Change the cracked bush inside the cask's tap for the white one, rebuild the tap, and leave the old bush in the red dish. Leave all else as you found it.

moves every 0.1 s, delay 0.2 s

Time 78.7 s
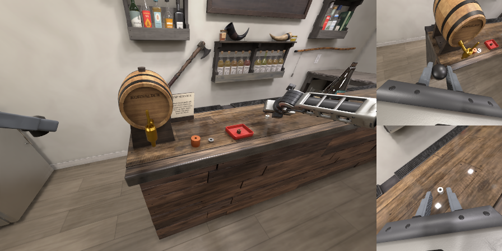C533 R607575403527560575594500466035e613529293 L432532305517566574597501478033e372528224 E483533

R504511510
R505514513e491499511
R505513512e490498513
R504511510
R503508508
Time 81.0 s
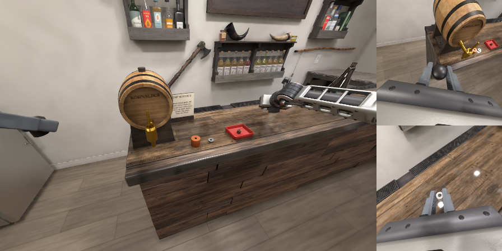C533 R596567402517559578598500478016e614527292 L432532305517566574597501478033e372528224 E483533

R455482472500489500500e504497492
R455484472499488500500
R455484471499488500500
R456484471500489500500
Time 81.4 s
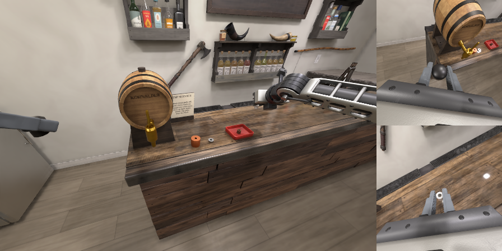C533 R577558390505559581600500495016e617527287 L432532305517566574597501478033e372528224 E483533

R456484471500489501500
R455484471499489501500
R455484471499489500500
R455483471500489500500e492484508
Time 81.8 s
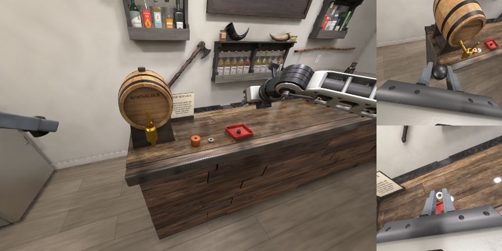C533 R558550377490559580599500512016e617527286 L432532305516566574597501478033e372528224 E483533

R456483471500489500500
R456483470500489500500
R456484470500489500500
R456484471500489500500
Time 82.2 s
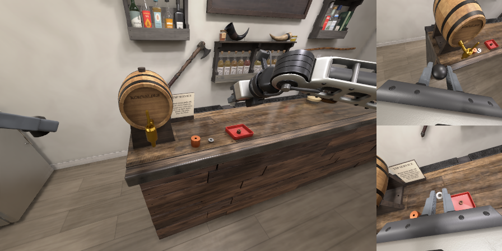C533 R538543364478559577596500528016e614521290 L432532305516566574597501478033e372528224 E483533

R456484471499489500500e483477512
R455484470499489500500e480474512
R455484470500489500500e478475512
R454486472500488501500e474477513
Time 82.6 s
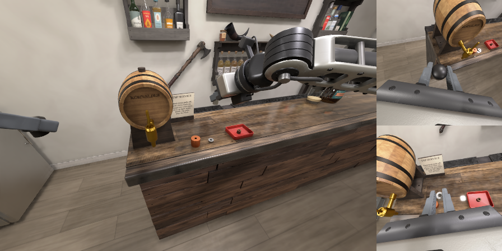C533 R519536351466560572590499543016e608512295 L432532305516566574597501478033e372528224 E483533

R452489475500488501500e471478514
R449494480500489500500e465479516
R448498484500489500500e462483516
R450501488500490500500e463487515
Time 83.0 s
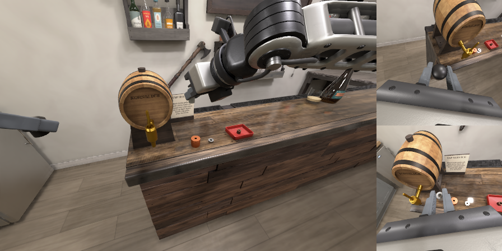C533 R499530338454560565581500558016e596502301 L432533305516566574597501478033e372529224 E483533

R457503491500491501500e466492513
R469504493500494501500e475495509
R480505495
R489504497
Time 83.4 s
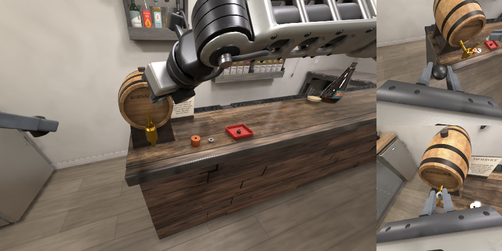C533 R477530332445560558572500569016e580495307 L432532305516566574597501478033e372528224 E483533

R495502499
R498501500
hold
hold
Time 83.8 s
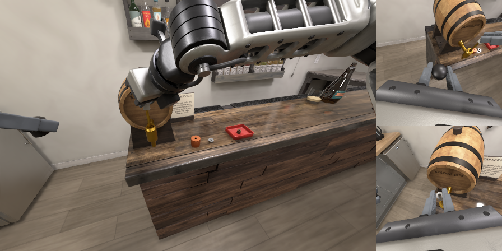C533 R471532331443560557570500571016e574494309 L432533305517566574597501478033e372528224 E483533

hold
R501501500
R501503500
R500505500
R500505500
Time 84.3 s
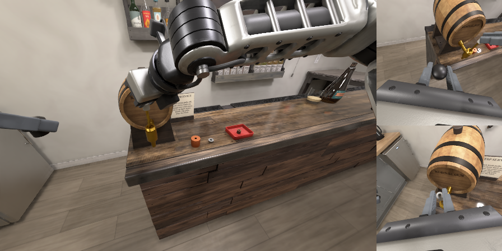C533 R471532331443560557571500571016e574494309 L432533305517566574597501478033e372528224 E483533

R500505499
R500505500
R500506500
R500506500
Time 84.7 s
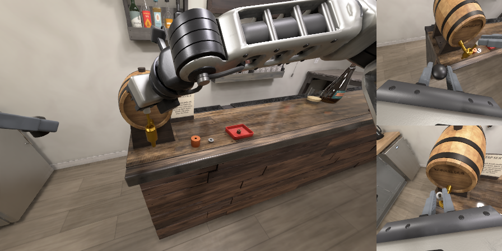C533 R471534331443560557570500571016e573495310 L432532305516566574597501478033e372528224 E483533

R500506500
R500505500
R500505500
R500505500
